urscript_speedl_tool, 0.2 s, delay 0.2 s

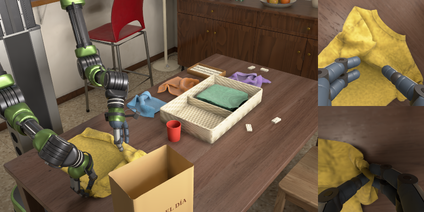R -288 838 850, 0 100 0, -67 0 -74, 0, tips 0 -8 144, 12 5 147, -12 3 147. L -168 752 1003, 8 99 -8, -10 -7 -99, 33, tips 0 26 145, 12 -25 146, -12 -25 146. Base. Camera 864, -2 51 86, 100 4 0

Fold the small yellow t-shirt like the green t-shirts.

speedl(in_tool([0.000, 0.000, 0.000, 0.00, 0.00, 0.00]), a=5) # right
rq_move(255) # right
set_thumb([0.000, 0.000, 0.000]) # right
set_index([0.000, 0.000, 0.000]) # right
set_middle([0.000, 0.000, 0.000]) # right
speedl(in_tool([-0.177, -0.043, -0.015, 0.04, -0.09, 0.46]), a=5) # left
rq_move(187) # left
set_thumb([0.000, 0.000, 0.000]) # left
set_index([0.000, 0.000, 0.000]) # left
set_middle([0.000, 0.000, 0.000]) # left
set_base([0.000, 0.000, 0.00])
